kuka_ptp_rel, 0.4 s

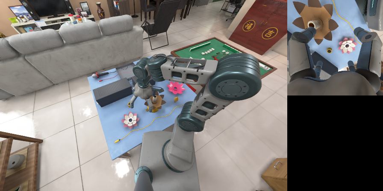R joints 14 -82 -6 121 0 65 -62, 330 219 212, 0 0 -100, -64 77 0, 146, tips 0 -83 158, 82 0 158, 0 82 158, -82 0 158. Torso joints 586. Base. Head 8 56. Camera 10 173 746, 55 8 -83, 14 -99 0

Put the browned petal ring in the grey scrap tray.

PTP_REL {A1 7.29, A2 6.70, A3 0.46, A4 1.88, A5 -0.29, A6 -2.27, A7 1.74}
GRIP(146.0)
